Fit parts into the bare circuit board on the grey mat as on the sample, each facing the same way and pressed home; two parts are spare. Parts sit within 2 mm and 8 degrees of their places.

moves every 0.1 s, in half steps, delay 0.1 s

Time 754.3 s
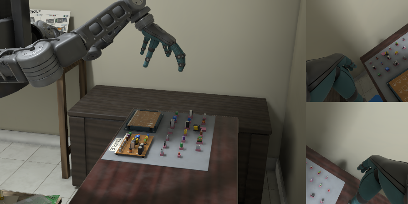C521 R511593576499600500598500478096t515488623i521606624m504606625r487607622e426579523 L507612700500600501402500521096t515512623i521394624m504394625r487393622e428619750

hold
Lm500502500
Li498500500m500519499r500511501
Li496500500m500544485r500542494
Li495500500m501555462r502564467
Lm502542456r503551448
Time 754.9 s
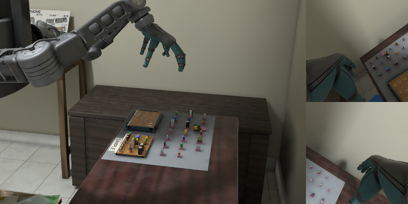C521 R511593576500600500598500478096t515488623i521606624m504606625r487607622e426579523 L508612700500600501402500521086t515512623i518395624m504427618r487422620e428619750

Li498500500m502518468r502524455
Lm501504487r501503476
Lm500501494r500500492
Lm500500496r500500496
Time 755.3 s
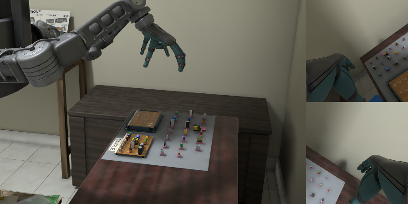C521 R511593576499600500598500478096t515488623i521606624m504606625r487607622e426579523 L508612700500600501402500521072t515512623i516395624m506456578r490460568e428619750

R500496500 L500496500r500500498
R500488500e500488500 L500488500e500488500
R500476500e500474500 L500476500e498474501
R500464500e500464500 L500464500e500464500
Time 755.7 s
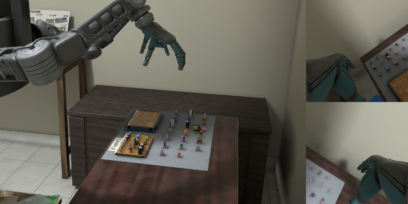C521 R511591576499600500598500478096t515488623i521606624m504606625r487607622e426578523 L507610700500600501402500521072t515512623i516394624m506456575r490460566e429618750

R500454500e501458502 L500454500e503460498
R500448500e501452502 L500448500e505454497
R500450500e501452502 L500450500e502452499
R500454500e501454502 L500454500e500454500
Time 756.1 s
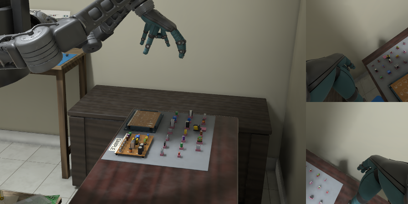C521 R511581576500600500598500478096t515488623i521606624m504606625r487607622e426569524 L507599700500600501402500521072t515512623i516394624m506456575r490460566e429609749

R500456500e500456500 L500456500e500456500
R500458500e500456500 L500458500e500456500
R500458500e500458500 L500460500e500458500
R500458500e500458500 L500460500e500458500
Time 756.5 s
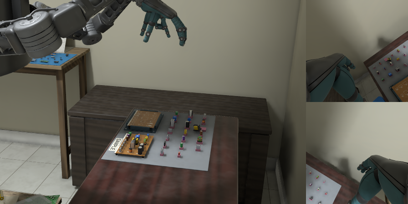C521 R511572576499600500598500478096t515488623i521606624m504606625r487607622e426560524 L508590700500600501402500521072t515512623i516394624m506456575r490460566e429599749

R500458500e500458500 L500458500e500458500
R500460500e500458500 L500458500e500458500
R500460500e500460500 L500458500e500458500
R500458500e500458500 L500460500e500458500
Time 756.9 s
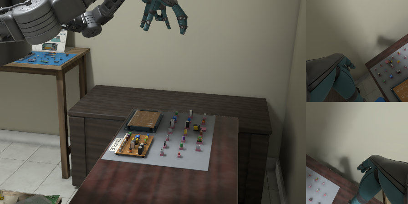C521 R511561576499600500598500478096t515488623i521606624m504606625r487607622e426548524 L507579700500600501402500521072t515512623i516394624m506456575r490460566e429587749

R500458500e500458500 L500460500e500458500
R500460500e500460500 L500462500e500460500
R500464500e500464500 L500464500e498462501
R500472500e501468497 L500472500e494466502
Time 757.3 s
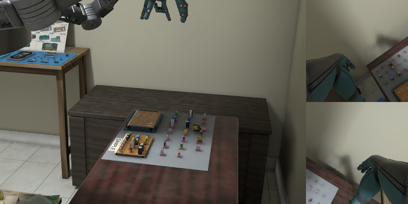C521 R511553576499600500598500478096t515488623i521606624m504606625r487607622e426541524 L508572700500600501402500521072t515512623i516394624m506456575r490460566e429581749

R500484500e499478496 L500484500e496478501
R500496500 Le497490502
hold
hold
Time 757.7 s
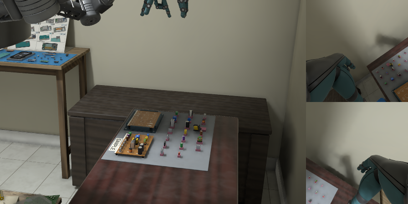C521 R511551576499600500598500478096t515488623i521606624m504606625r487607622e426537523 L507569700500600501402500521072t515512623i515394624m506456575r490460566e428576750

hold
hold
B500498498
B500490489
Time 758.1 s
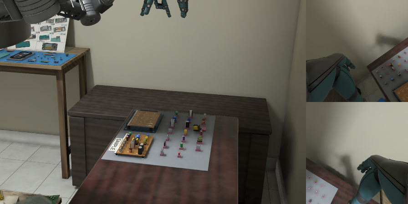C521 R511551576499600500598500478096t515488623i521606624m504606625r487607622e426537523 L508569699500600501402500522072t515512623i515394624m506456575r490460566e428576749

B500477476
B501464463
B503454453
B505446444
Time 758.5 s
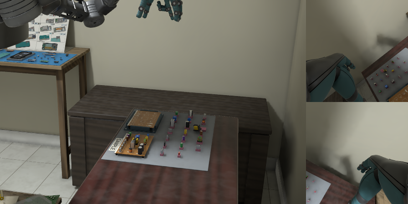C521 R504551553499600500595500470096t515488623i521606624m504606625r487607622e417537511 L511569676500600501404500529072t515512623i515394624m506456575r490460566e434576737

B507440438
B510437435
B513438436
B516443439
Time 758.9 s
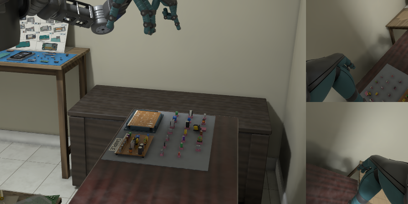C521 R484551501500600500588500453096t515488623i521606624m504606625r487607622e392537477 L514569621500600501412500547072t515512623i515394624m506456575r490460566e449576696

B517449445
B515458453
B513468463
B510479475
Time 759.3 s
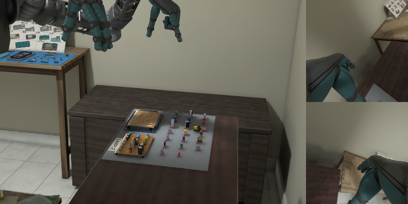C521 R464551459500600500580500439096t515488623i521606624m504606625r487607622e367537449 L512569573500600501420500560072t515512623i515394624m506456575r490460566e460576655

B505491489
hold
hold
hold
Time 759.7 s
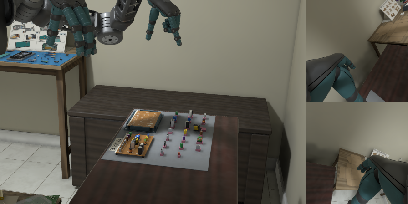C521 R460551452500600500578501437096t515488623i521606624m504606625r487607622e360537442 L511569564500600501422500563072t515512623i515394624m506456575r490460566e463576644

hold
hold
hold
L497496509500498500500t500497501i500503501
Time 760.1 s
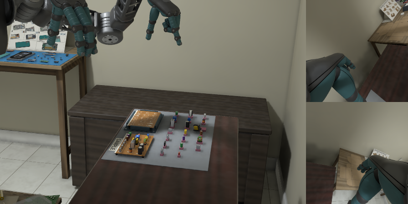C521 R460551452499600500578500437096t515488623i521606624m504606625r487607622e360537443 L511569564500600501422500563072t515512623i515394624m506456575r490460566e463576645

L492496520500496500500t500488501i500511501
L488518539500494500500i500511501
L482542553500492500500t500487500i500513500e456524550
L478564558500490500500t500489500i500513500e443560537
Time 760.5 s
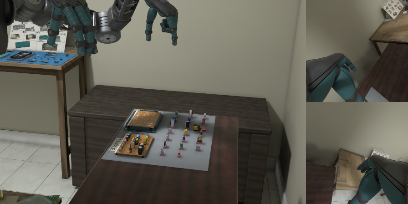C521 R460551452500600500578500437096t515488623i521606624m504606625r487607622e360537443 L509571570501600501420500560055t515501624i516406625m506456575r490460566e460576649

L478580558498488501500t500487500i500514500e431584526
L478598562501488502500t500486500i500513500e414592523
L476610566501488502500t500488500i500512500
L476620566501486502500t500490500i500512500
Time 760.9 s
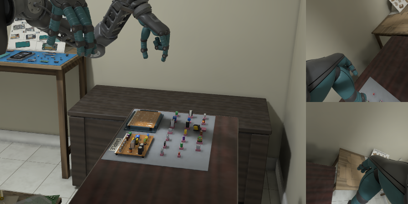C521 R460551452499600500578500437096t515488623i521606624m504606625r487607622e360537443 L505590583500600500415500553031t515486624i516422625m506456575r490460566e445592656

L478626565501486502500t500491500i500511500
L478630565502488499500t500491500i500511500
L478630565502488499500t500490500i500504500
L477628563500488500500t500491500i500505500
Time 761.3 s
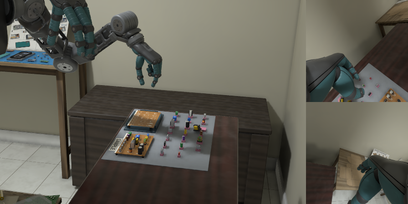C521 R460551452499600500578500437096t515488623i521606624m504606625r487607622e360537443 L499617598500600500410500545013t515475625i516436625m506456575r490460566e418608659

L478622562500488500500t500496500i500503500
L478614562500488500500i500501500
L478604565500488500500t500491497i501510497m500500498r500500499
L480588564500488500500t500498500i500501500m500500499r500499500
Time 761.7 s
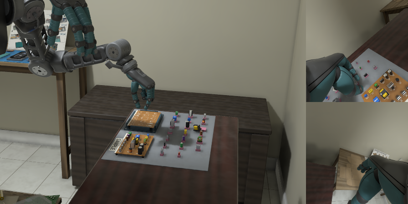C521 R460551452499600500578500437096t515488623i521606624m504606625r487607622e360537443 L494643612500600500407500536006t515469624i516439625m506456575r490460566e394613658

L481574558500490500500t501491497i501509497m500500499r500500499
L485554543500492500500t502484494i503515494m500500497r500500497
L490534528500494500500t499503501i499496501m500500501r500500501
L494516513t499507503
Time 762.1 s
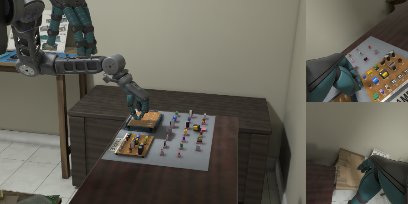C521 R460551452499600500578500437096t515488623i521606624m504606625r487607622e360537443 L490658623499600500405500530000t516459622i518448623m506456572r490460564e382612657

L499504503m500500502r500500502
hold
Lt500501500
L501498497t500501499i500499500
L511492483500498500500
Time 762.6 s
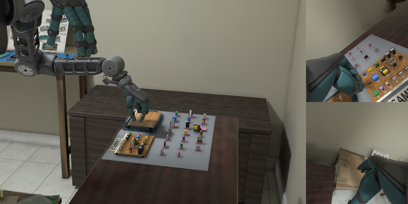C521 R460551452499600500578500437096t515488623i521606624m504606625r487607622e360537443 L490659624500600500404500529003t515466625i516440625m506456574r490460566e381612657

L522488461t500501500
L544496425500496500500
L565510395502492499500
L576522379502492499500
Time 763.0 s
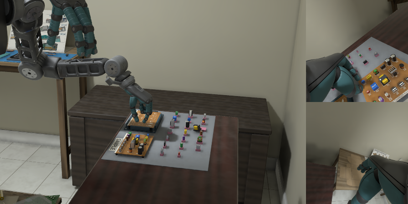C521 R460551452499600500578500437096t515488623i521606624m504606625r487607622e360537443 L495658615499600500404500528005t515468624i516439625m506456574r490460566e388616653

L574532380500492500500
L556532406500494500500
L534524439502496499500
L515516471
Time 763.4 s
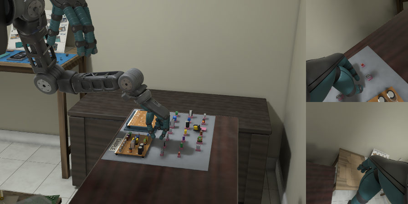C521 R460551452499600500578500437096t515488623i521606624m504606625r487607622e360537443 L510664591500600501402499522005t515468624i516439625m506456574r490460566e406624637

hold
hold
hold
hold
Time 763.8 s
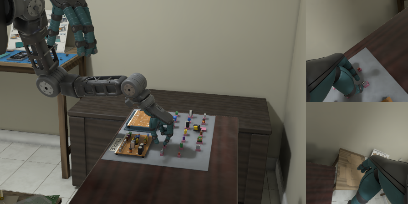C521 R460551452499600500578500437096t515488623i521606624m504606625r487607622e360537443 L512666588500600501402500521005t515468624i516439625m506456574r490460566e408625634

hold
L501500502
hold
L499500503
hold
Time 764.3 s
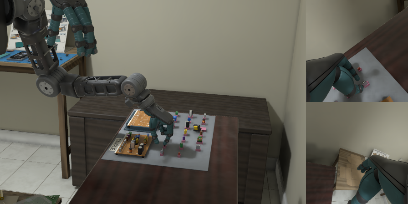C521 R460551452499600500578500437096t515488623i521606624m504606625r487607622e360537443 L512666588500600501402500521005t515468624i516439625m506456574r490460566e408625634

hold
hold
L506512491
L509524485
L506526487
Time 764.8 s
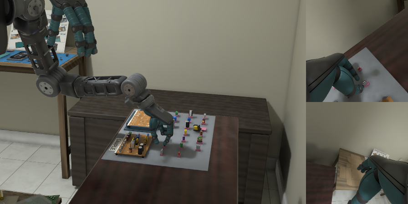C521 R460551452499600500578500437096t515488623i521606624m504606625r487607622e360537443 L512667588500600501402500521005t515468624i516439625m506456574r490460566e408625634

L501522494t500495500i500504500
L500516500
L500510500t500495500i500504500
Lt500495500i501504500
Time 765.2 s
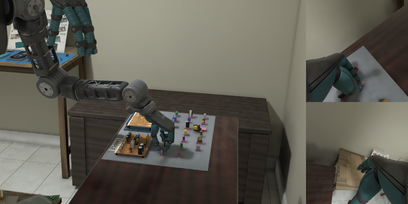C521 R460551452499600500578500437096t515488623i521606624m504606625r487607622e360537443 L513672586500600501402500521000t515464624i516443625m506456574r490460566e409626632

L500502500t500500499i500503500
Lt501496499i501504499
Lt501492497i501507497m500500497r500500497
L500498500t501491497i501507497
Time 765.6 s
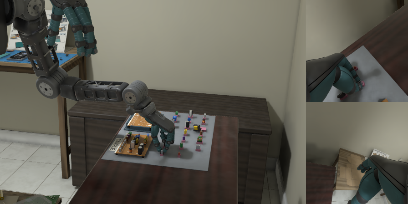C521 R460551452499600500578500437096t515488623i521606624m504606625r487607622e360537443 L513672586500600501402500521000t515463624i516444626m506456574r490460566e409626632

L500488500t501490497i501508497m500500497r500500497
L499476503m500500497r500500497
L493468519499498498500t501492498m500500497
L482466543m500500497r500500497
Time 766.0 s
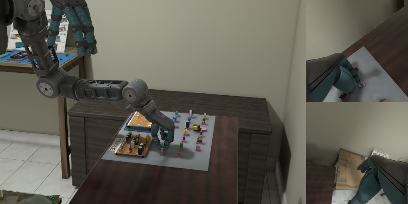C521 R460551452499600500578500437096t515488623i521606624m504606625r487607622e360537443 L513669586500600501402500521000t515461624i516444625m506456571r490460562e409626632

L465472578499498498500
L454482609499498496500m500500497r500499497
L445492627498496494500
L442498631498496494500
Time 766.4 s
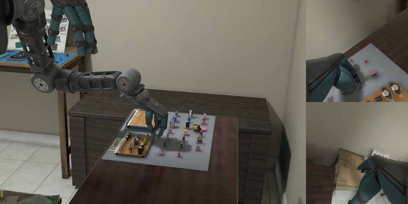C521 R460551452499600500578500437096t515488623i521606624m504606625r487607622e360537443 L507663601502600500402502520000t515462624i516444625m506456567r490459559e399623643

L444500633498496494500m500500497r500499498
L445502632500496493500
L446510629500496493500
L449516619498496494500
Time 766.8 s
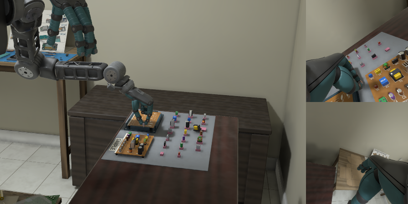C521 R460551452499600500578500437096t515488623i521606624m504606625r487607622e360537443 L494663630508600499402508517000t515462624i516444625m506456564r490458557e379613656

L462518592499496496500
L478518558
L489512524
L497504507
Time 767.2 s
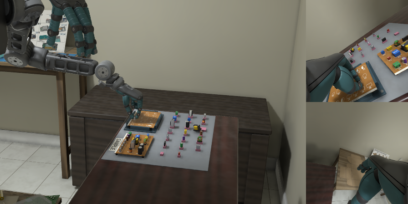C521 R460551452499600500578501437096t515488623i521606624m504606625r487607622e360537443 L486667650511599499402511515000t515462624i516444625m507456563r490458556e369603663

hold
hold
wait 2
L501500497
hold
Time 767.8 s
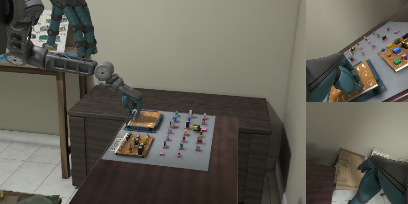C521 R460551452499600500578500437096t515488623i521606624m504606625r487607622e360537443 L486667651511599499402511515000t515462624i516444625m507456563r490458556e369603663

hold
hold
L499502498501500502500
L499506498504502502500
L499506498
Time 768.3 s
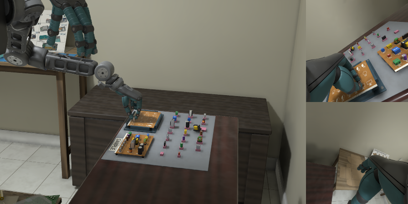C521 R460551452499600500578500437096t515488623i521606624m504606625r487607622e360537443 L486667651510599500402510515000t515462624i516444625m507456563r490458556e369603663

hold
L500504500
L500504500
L500504500
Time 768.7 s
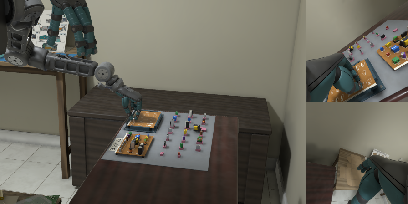C521 R460551452499600500578500437096t515488623i521606624m504606625r487607622e360537443 L485668651510599501402510516000t515462624i516444625m507456563r490458556e369603663

L499506498
hold
hold
L498500501
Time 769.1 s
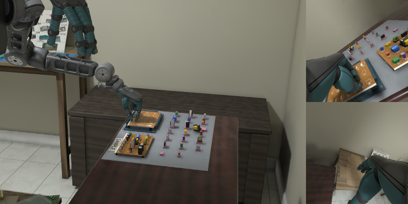C521 R460551452499600500578500437096t515488623i521606624m504606625r487607622e360537443 L486669651510599501402510516000t515461624i516444625m507456563r490458556e370604662

L498496501
L499496498503500501500
L499498498504502499500
L500504500
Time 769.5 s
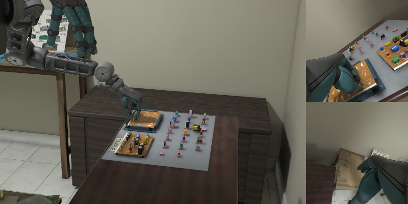C521 R460551452499600500578500437096t515488623i521606624m504606625r487607622e360537443 L485668651510599502402509516000t515462624i516444625m507456563r490458556e369603662

L500508500502500499500
L500506500
hold
hold
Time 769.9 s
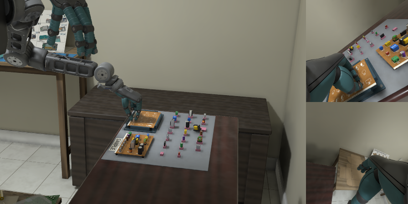C521 R460551452499600500578500437096t515488623i521606624m504606625r487607622e360537443 L485669651511599503402510516000t515462624i516444625m507456563r490458556e369604662

L498500501
L497496499
hold
L500500500500502500500
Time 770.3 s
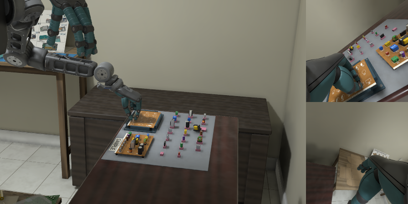C521 R460551452499600500578500437096t515488623i521606624m504606625r487607622e360537443 L485668651510599503402510516000t515462624i516444625m507456563r490458556e369604662

L500504500
L500506500
L500504500
hold
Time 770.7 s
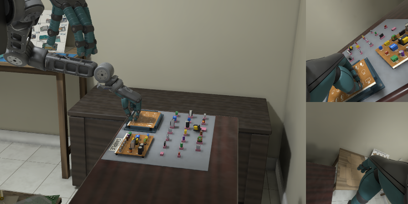C521 R460551452499600500578500437096t515488623i521606624m504606625r487607622e360537443 L485669651510599503402510517000t515462624i516444625m507456563r490458556e369603662

L500500500
hold
Lt501494498i501506498m500499499r500499500
L500502500t500498499i500502499m500500499
L500504500t500501500i500499500m500501500r500501500
L500504500t500503500i500497500m500501501r500501500
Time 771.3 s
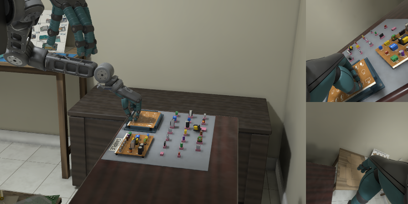C521 R460551452499600500578500437096t515488623i521606624m504606625r487607622e360537443 L485669651510599503402510517000t515462624i516444625m507455563r490457556e369603662

hold
hold
hold
hold
hold
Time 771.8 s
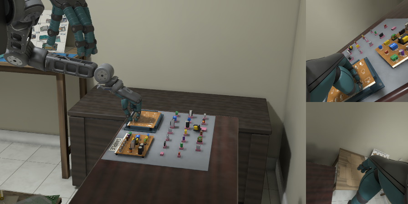C521 R460551452499600500578500437096t515488623i521606624m504606625r487607622e360537443 L485670651510599503402510517001t515465624i516441625m507456564r490458556e369604662

hold
L498500501
Lt501501500
Lt500501500
hold
Li500501500
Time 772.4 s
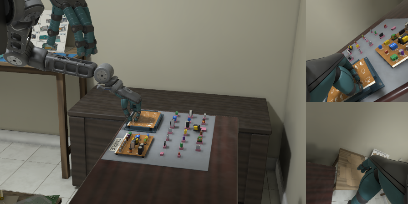C521 R460551452499600500578500437096t515488623i521606624m504606625r487607622e360537443 L485670651510599503402510517002t515465624i516441625m507456564r490458556e369603662

L503492501499498506500
L506476498497494517500
L508472497496494519500t500496500i500499500m500500511r500502510
hold
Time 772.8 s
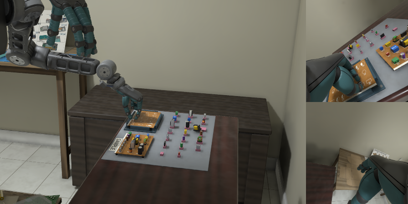C521 R460551452499600500578500437096t515488623i521606624m504606625r487607622e360537443 L485666651503600502401503515001t515465624i516442625m507456564r490458556e371603664

Lt500496500
Lt500496500
L500506500t500496500
L498514501t500496500
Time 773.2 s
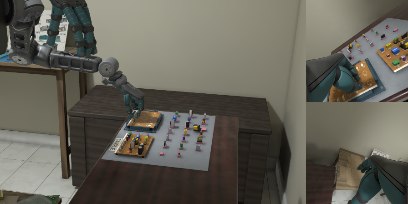C521 R460551452499600500578500437096t515488623i521606624m504606625r487607622e360537443 L486666650500600501401500514000t515460624i516440625m507456575r490460566e373603665

L493522500t500497499i500504499m500500499r500500499
L488526500t501494498i501509498m500500497r500500497
L488526500t501495498i501509498
L490524499t501497499i501506498m500500497r500500497
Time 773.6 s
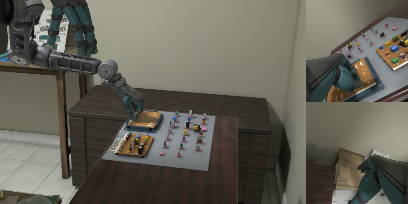C521 R460551452499600500578500437096t515488623i521606624m504606625r487607622e360537443 L485668651501600501401501514000t515456623i516442625m507456573r490460564e372603664

Lm500500497r500500497
Li501506498m500500497
Lm500500497r500499497
L492524498
L492528498m500500497
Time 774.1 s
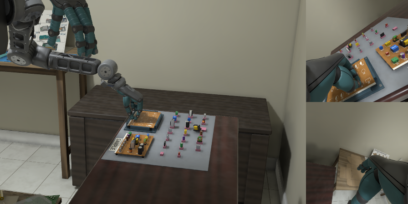C521 R460551452500600500578500437096t515488623i521606624m504606625r487607622e360537443 L485668651502600501401501514000t515455623i516442625m507456569r490460560e372603664

L492530498r500499499
L492530498
L495524496499500503500
L494514499t501492498i501508498m500500499r500499499
